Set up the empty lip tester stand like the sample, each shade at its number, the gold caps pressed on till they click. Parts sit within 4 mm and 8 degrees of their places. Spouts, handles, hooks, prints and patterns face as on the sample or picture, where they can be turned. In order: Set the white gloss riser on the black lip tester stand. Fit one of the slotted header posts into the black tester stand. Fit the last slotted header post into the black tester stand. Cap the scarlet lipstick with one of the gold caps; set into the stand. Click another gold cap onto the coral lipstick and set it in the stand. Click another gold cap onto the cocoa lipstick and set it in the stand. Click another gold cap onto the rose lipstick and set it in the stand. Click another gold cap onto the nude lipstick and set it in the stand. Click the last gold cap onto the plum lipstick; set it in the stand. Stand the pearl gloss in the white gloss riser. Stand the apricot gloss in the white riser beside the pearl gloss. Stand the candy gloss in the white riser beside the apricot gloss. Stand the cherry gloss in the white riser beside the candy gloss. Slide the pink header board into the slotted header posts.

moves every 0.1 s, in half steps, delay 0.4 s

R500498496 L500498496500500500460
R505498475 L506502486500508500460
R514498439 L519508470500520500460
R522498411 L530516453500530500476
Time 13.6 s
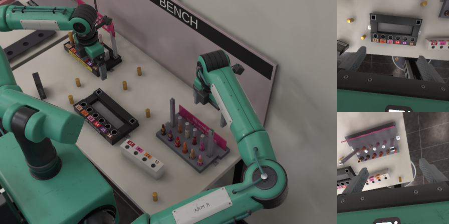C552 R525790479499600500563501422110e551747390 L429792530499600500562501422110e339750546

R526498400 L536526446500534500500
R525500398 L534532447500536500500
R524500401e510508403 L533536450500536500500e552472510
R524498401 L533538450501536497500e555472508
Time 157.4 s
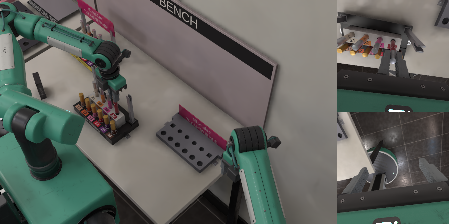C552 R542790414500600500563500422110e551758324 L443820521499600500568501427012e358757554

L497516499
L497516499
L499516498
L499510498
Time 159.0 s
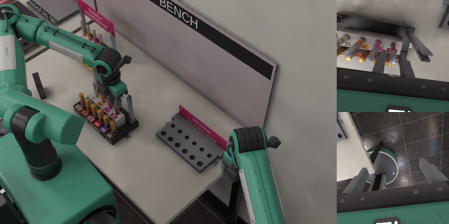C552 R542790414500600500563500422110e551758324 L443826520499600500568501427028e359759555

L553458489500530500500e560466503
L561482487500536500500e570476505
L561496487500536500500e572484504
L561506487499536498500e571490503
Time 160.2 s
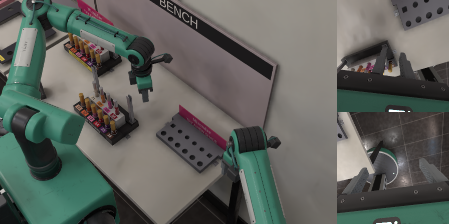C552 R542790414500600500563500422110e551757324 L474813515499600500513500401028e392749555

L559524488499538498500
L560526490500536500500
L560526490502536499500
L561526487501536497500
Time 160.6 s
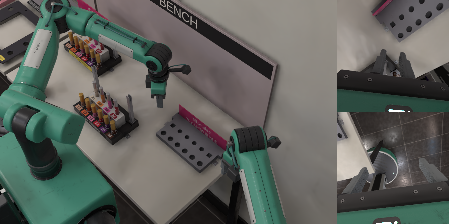C552 R542790414500600500563500422110e551758324 L488819513499600500485500401028e406751553

L559526488499536498500
L560528490500536500500e560520477
L560530490502536499500e560516472
L559532488502536499500
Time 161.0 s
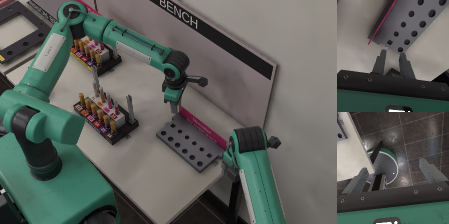C552 R542790414500600500563500422110e551757324 L501825510499600500459500409028e419755549

L555536490500534500500
L539546494499524498500
L519558497499512498500
L504556500501504497500
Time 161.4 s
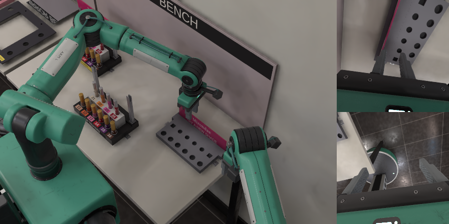C552 R542790414500600500563501422110e551758324 L515831508499600500436499424028e432759544

L497544499
L497524499
L497506499500500500500
hold
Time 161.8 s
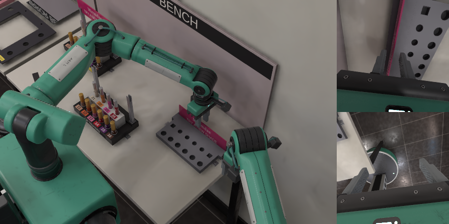C552 R542790414500600500563501422110e551758324 L521843507499600500427499432028e437767541

hold
L496498502500500500472
L499498503
Le503494496
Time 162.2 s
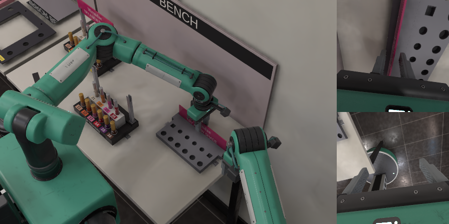C552 R542790414500600500563501422110e551758323 L521846507499600500427499432028e438769541

Re500494500 L498494501
L497470499
L492446502
L468438512
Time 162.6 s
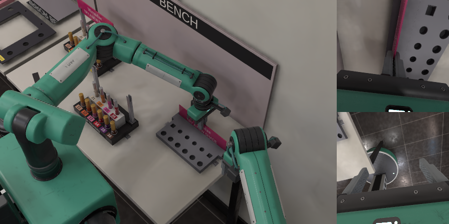C552 R542790414500600500563501422110e551758324 L521846507499600500427499432003e438768541

L443438524
L421440535
L409442541
L406444545e406472536
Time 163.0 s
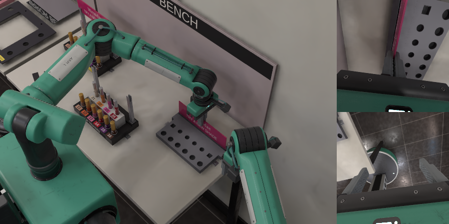C552 R542790414499600500563501422110e550757323 L519837508499600501427500432002e435763542

L405446548e403474531
L405448548e402482527
L404448546e399486522
L404448546e398486515
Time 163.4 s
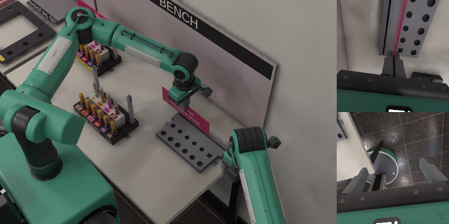C552 R542790414500600500563501422110e550757323 L501825516500600500427500432002e416757551

L402448545e394490511
L400448541
L400450537
L397454531
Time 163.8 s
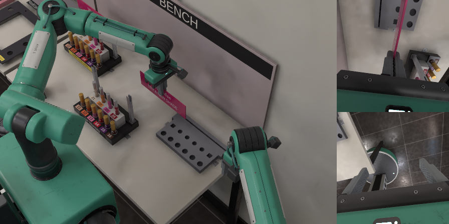C552 R542790414499600500563501422110e550757323 L481814526500600500427500432002e393753556

L394458526
L397464518
L407476511
L435498504e439514486
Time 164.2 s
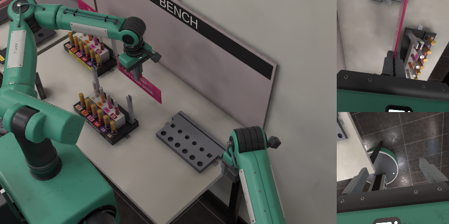C552 R542790414500600500563501422110e550757323 L460804534500600500427500432002e370753556

L464516500
L486514498
hold
L499500498
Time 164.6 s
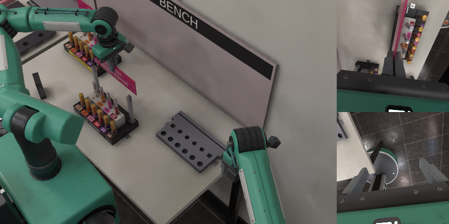C552 R541790414500600500563500422110e550757323 L441800537500600500427500432002e351758553

hold
hold
hold
L499502498
L499508498
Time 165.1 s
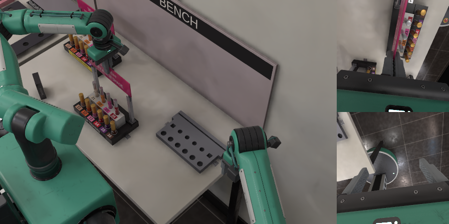C552 R542790414500600500563500422110e550757323 L439802537499600500427499432002e349758552

L497514499
L497518499
L497518499
L499520498
L499520498
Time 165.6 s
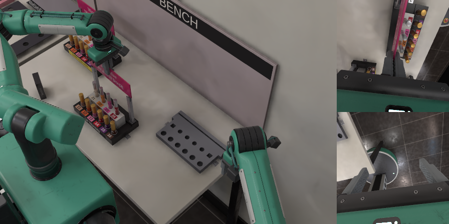C552 R542790414500600500563500422110e550757323 L439804537499600500427499432002e349759552

L499518498
L499510498
hold
hold
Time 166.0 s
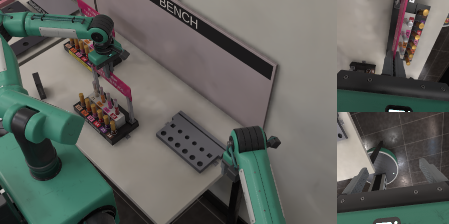C552 R542790414500600500563500422110e550757323 L439809537499600500427499432002e349761552

hold
L497498499500500500538
hold
hold
hold
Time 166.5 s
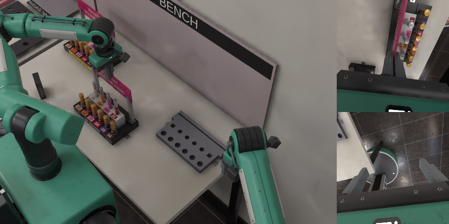C552 R542790414500600500563500422110e550757323 L439810537499600500427499432002e349761552

hold
hold
L498488501
L494470505
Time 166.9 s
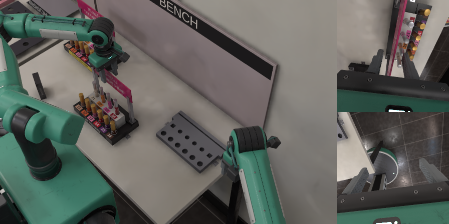C552 R542790414500600500563500422110e550757323 L439810537499600500427499432040e349761552

L477454516
L451448531
L425454529
L404470510
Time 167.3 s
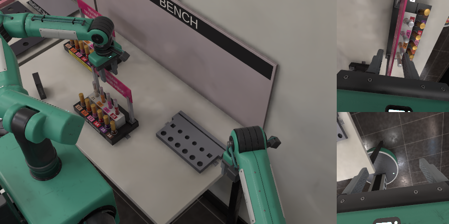C552 R542790414500600500563500422110e550757323 L439807538499600500427499432040e348761552

L402488493
L413508488
L436514489
L466508495
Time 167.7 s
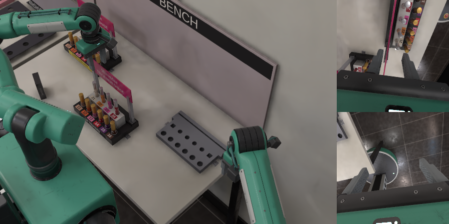C552 R542790414500600500563500422110e550757323 L424798543499600500427500432040e335765547

L490488498
L499468498
L499466498
L498482496
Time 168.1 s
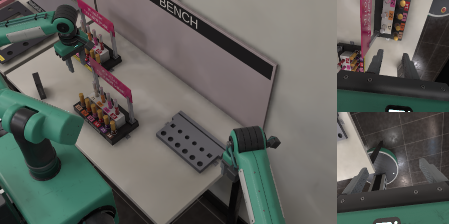C552 R541790414500600500563500422110e550757323 L411800541499600500427500432040e323772540

hold
L499498498
hold
hold
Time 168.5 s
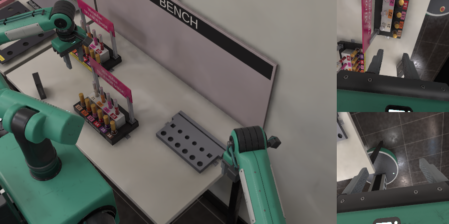C552 R542790414500600500563500422110e551757324 L411795541499600500427499432040e324771541

hold
L501498497
hold
hold
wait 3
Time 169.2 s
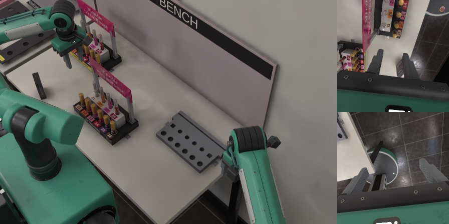C552 R542790414500600500563500422110e550757323 L411795541499600500427499432040e324771541

hold
hold
hold
hold
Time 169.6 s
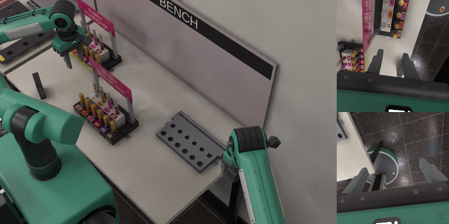C552 R542790414500600500563500422110e550757323 L411795541499600500427499432040e324771541

hold
hold
hold
hold
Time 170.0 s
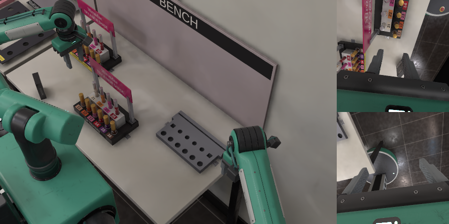C552 R542790414500600500563500422110e550757323 L411795541499600500427499432040e324771541

done
